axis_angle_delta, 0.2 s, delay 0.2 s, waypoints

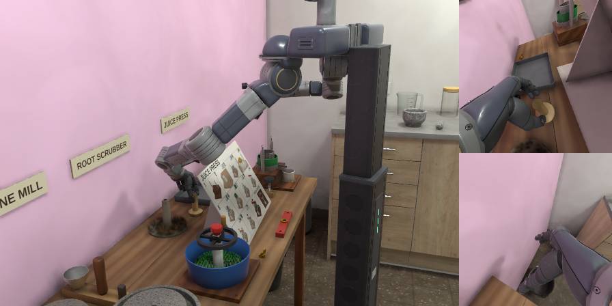R 622 -395 251, 50 22 -84, 39 -92 0, 96, tips 15 -12 123, 24 106 124, 6 106 125, -10 40 66, -22 39 60. L 489 177 79, -22 -14 -97, -53 85 0, 46, tips 15 -16 124, 24 -77 125, 6 -77 125, -10 -40 66, -21 -39 59. Base. Camera -513 1294 725, 56 -77 -30, -81 -58 -4

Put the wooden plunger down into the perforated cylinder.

right position: 0.0 0.0 0.0; thumb: 0.0 0.0 0.0; index: 0.0 0.0 0.0; middle: 0.1 0.1 0.0; little: 0.0 0.0 0.0
left position: -0.1 0.1 0.1; rotation: 0.21 -0.14 0.97 0.5; gripper: 3.6; thumb: 0.0 -0.5 0.0; index: 0.0 0.5 0.0; middle: 0.0 0.5 0.0; ring: 0.0 0.0 0.0; little: -0.1 0.0 -0.1
base: 0.0 0.0 0.0
